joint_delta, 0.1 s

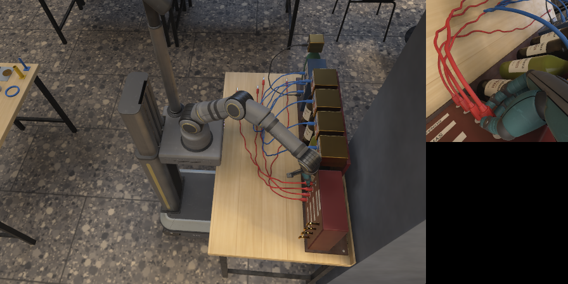R joints 11 43 -27 69 -143 -71 39, 539 -213 249, 25 -41 -87, 0 90 -43, 9, tips 14 27 104, 20 49 106, 4 49 104. Torso joints 577. Base. Camera 270 -793 1476, -9 52 -85, 100 8 -5

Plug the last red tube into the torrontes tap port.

R498496500507499502498491i500500500 B500500500
